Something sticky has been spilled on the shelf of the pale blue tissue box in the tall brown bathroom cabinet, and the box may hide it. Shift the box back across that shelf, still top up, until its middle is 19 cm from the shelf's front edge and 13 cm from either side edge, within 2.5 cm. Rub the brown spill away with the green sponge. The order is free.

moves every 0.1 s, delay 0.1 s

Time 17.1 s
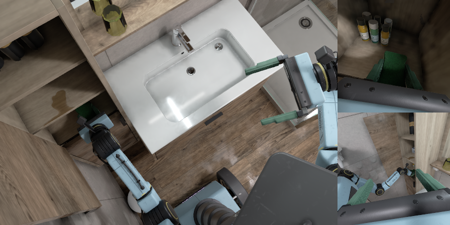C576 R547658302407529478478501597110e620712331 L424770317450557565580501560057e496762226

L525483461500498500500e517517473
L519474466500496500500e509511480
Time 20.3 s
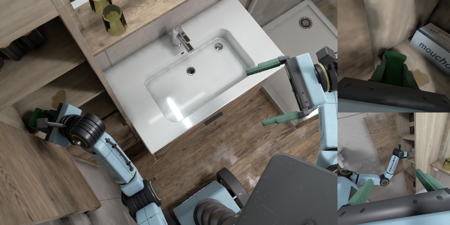C576 R547658302407529479478501598110e620712331 L405719301422557527532500595040e479740245

L507504517500516500500
L509503519500518499500
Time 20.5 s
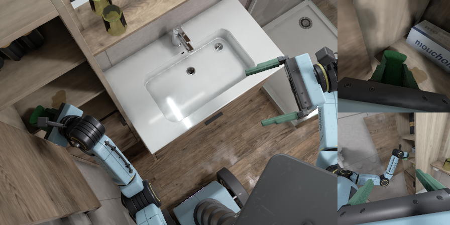C576 R547658302407529479478501598110e620712331 L406719304425556535543500591040e479741244

L511503520500519499500
L512503520500519499500
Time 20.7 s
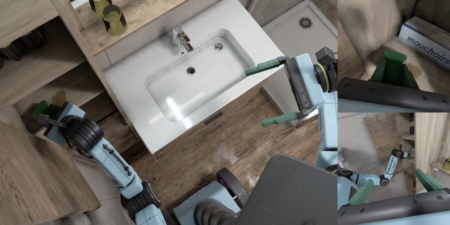C576 R547658302407529479478501598110e620712331 L408719308431557545554500584040e479741243

L513503520500518499500
L518502521500516500500
